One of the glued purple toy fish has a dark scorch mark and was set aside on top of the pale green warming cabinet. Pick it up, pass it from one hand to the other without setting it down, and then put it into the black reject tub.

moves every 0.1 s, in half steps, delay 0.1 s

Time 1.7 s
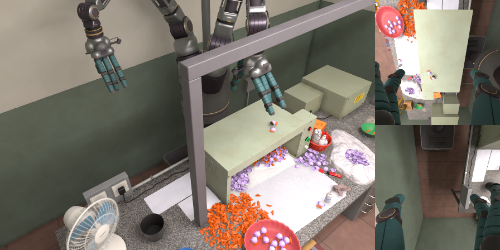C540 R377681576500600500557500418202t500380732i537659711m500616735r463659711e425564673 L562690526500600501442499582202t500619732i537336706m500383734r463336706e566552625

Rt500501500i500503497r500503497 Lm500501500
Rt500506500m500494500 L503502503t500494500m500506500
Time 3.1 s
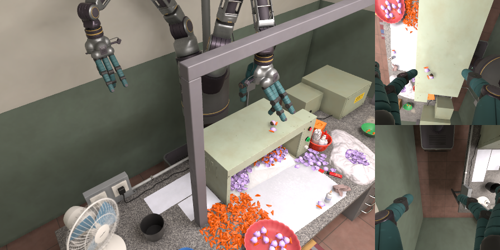C540 R377680576500600500557500418135t500410732i537664707m500573734r463664707e425564673 L574707531499600500429499571136t500590732i537336706m500426734r463336706e564551619

Rt500510500m500488500 L534526516499488498500t500490500m500512500
Rt500510500m500488500 L535524518499488498500t500490500m500512500
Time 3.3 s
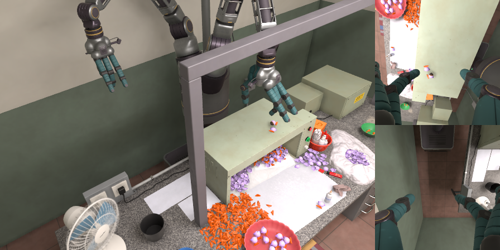C540 R377681576500600500557500418122t500416732i537664707m500566734r463664707e425564673 L577711532499600500426499568123t500585732i537336706m500434734r463336706e564551617

Rt500510500m500488500 L536524520499488498500t500489500m500512500
Rt500511500m500488500 L536522522499488498500t500489500m500512500
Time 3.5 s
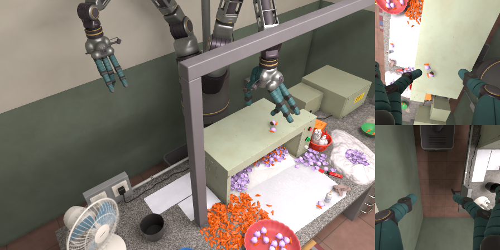C540 R377681576500600500557500418109t500421732i537664707m500559734r463664707e425564673 L581713534499600500423499564110t500579732i537336706m500441734r463336706e564551615

Rt500510500m500488500 L538520521499488498500t500490500m500512500
Rt500511500m500488500 L539518520500488497500t500490500m500512500
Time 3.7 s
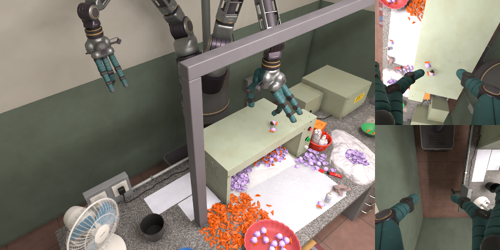C540 R377681576500600500557500418096t500427732i537664707m500551734r463664707e425564673 L585716536499600500421499561096t500572732i537336706m500448735r463336706e564552614

Rt500512500m500488500 L539518520500486497500t500488500m500505500
Rt500512500m500495500 L539516520499486498500t500488500m500505500
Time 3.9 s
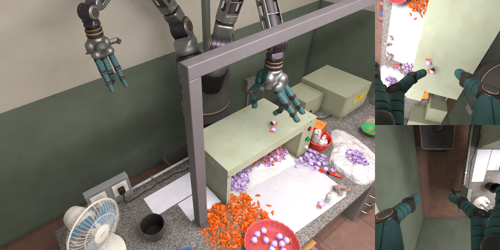C540 R377680576500600500557500418082t500433732i537664707m500544734r463664707e425564673 L588718537499600500418499557083t500567732i537336706m500455735r463336706e564552612

Rt500512500m500496500 L539516520499486498500t500488500m500503500
Rt500512500 L539516520499488498500t500488500
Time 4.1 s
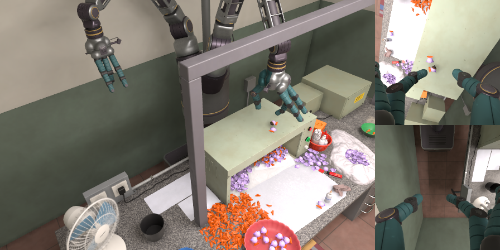C540 R377681576500600500557500418071t500441732i537664707m500540734r463664707e425564673 L592720539499600500415499553074t500560732i537336706m500457734r463336706e564552610

Rt500512500 L539520520500488497500t500488500
Rt500512500 L535522518500488497500t500499500m500501500
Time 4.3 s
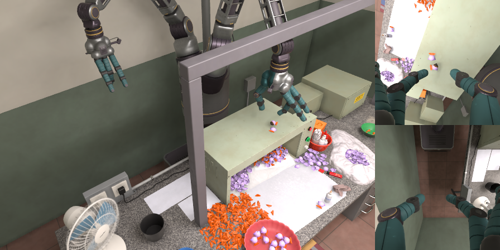C540 R377680576500600500557500418063t500448732i537664707m500538734r463664707e425564673 L596722541499600500413499549066t500553732i537336706m500459734r463336706e564552609

Rt500502499i500500501m500495499r500500501 L527522514500488497500t500495499i500504504m500510498r500504504
Rt500508498i500494506m500485496r500494506 L517522512499492498500t500497500i500501500m500501500r500501500
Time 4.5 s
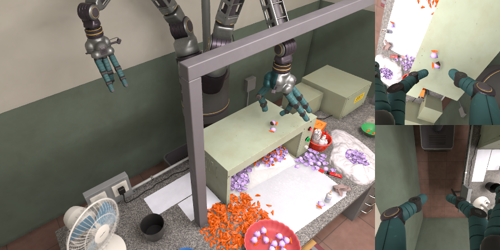C540 R377681576500600500557500418056t500454732i537664707m500538734r463664707e425564673 L600725542499600500411499545062t500550732i537336706m500459734r463336706e564553605

Rt500505500i500501500m500501500r500501500 L510520510499496498500t500495500m500498501
Rt500507499i500498502m500495499r500498502 L505514506499498498500t500495500i500499498m500495501r500499498
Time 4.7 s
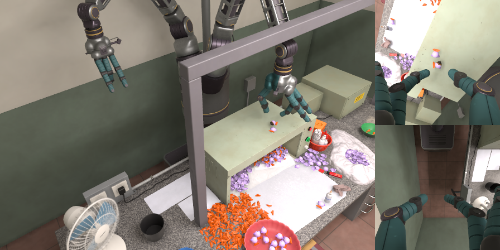C540 R377681576500600500557500418045t500456731i537662709m500529732r463662709e425564673 L601728543499600500410499543056t500547732i537339710m500463734r463339710e564553602

Rt500502501i500502497m500508502r500502497 L503508503i500494494r500494494
L500504503499498498500i500493494r500493494
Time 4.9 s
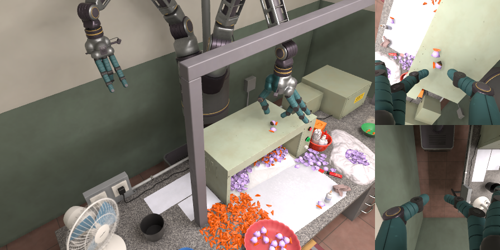C540 R377681576500600500557500418043t500460731i537662709m500532733r463662709e425564673 L601729543499600500409500543057t500545732i537343713m500460735r463343713e564554600

Ri500504496r500504496
Li500494494r500494494
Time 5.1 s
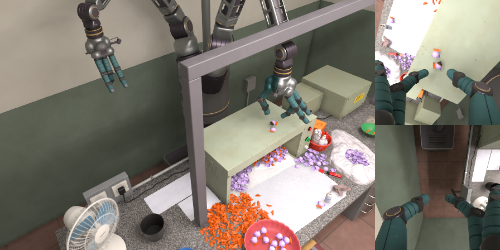C540 R377681576500600500557500418048t500460732i537658712m500536734r463658712e425564673 L601730543500600500409500542056t500544732i537340710m500459735r463340710e564554600

Ri500506494r500506494 L503496503i500498497r500498497
Ri500506494r500506494 Li500498498r500498498
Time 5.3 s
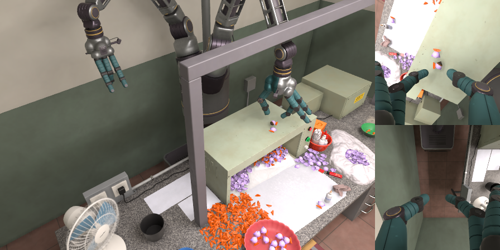C540 R377681576500600500557500418049t500460732i537660710m500537734r463660710e425564673 L601730543500600499409500542056t500544732i537338709m500459735r463338709e564554600

Ri500504496r500504496 Li500494494r500494494
Ri500504496r500504496 Li500494494r500494494
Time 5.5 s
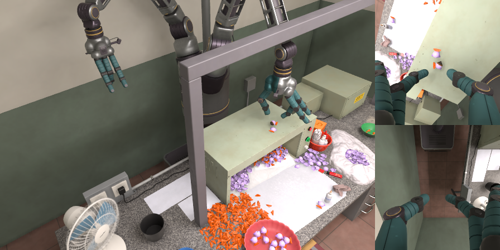C540 R377681576500600500557500418049t500460732i537659711m500537734r463659711e425564673 L602730543500600499409500542056t500544732i537341711m500459735r463341711e564554600

R501496504 L501494504i500494494r500494494
R502494506i500504496r500504496 L499494506
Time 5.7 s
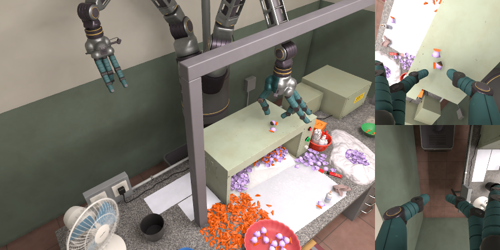C540 R377681576500600500557500418049t500460732i537658712m500537734r463658712e425564673 L602730543500600499409500542056t500544732i537341711m500459735r463341711e564554600

Ri500504496r500504496 Li500494494r500494494
Ri500504496r500504496 L501496504i500494494r500494494
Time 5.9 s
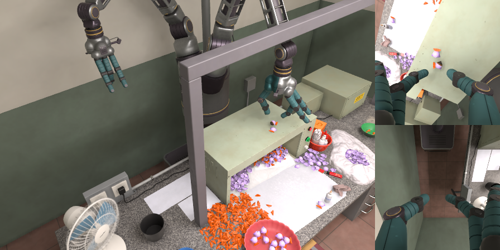C540 R377680576500600500557500418049t500460732i537657713m500537734r463657713e425564673 L601730543500600499409500542056t500544732i537340711m500459735r463340711e564554600

Ri500508493r500508493
R500498503
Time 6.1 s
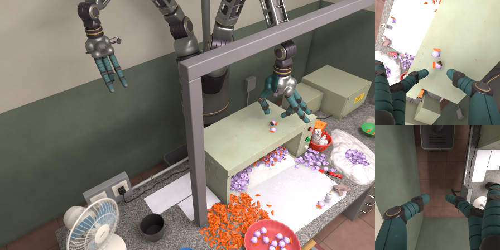C540 R377680576500600500557500418049t500460732i537655714m500537734r463655714e425564673 L601730544500600499409500542056t500544732i537340711m500459735r463340711e564554600

L500498503
Ri500506495r500506495 L500508503
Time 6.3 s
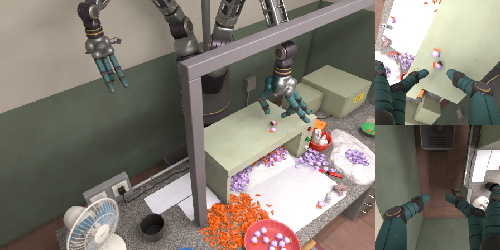C540 R377680576500600500557500418049t500460732i537661710m500537734r463661710e425564673 L601730543500600499409500542056t500544732i537340711m500459735r463340711e564554600

L501522502
Ri500502498r500502498 L501538502
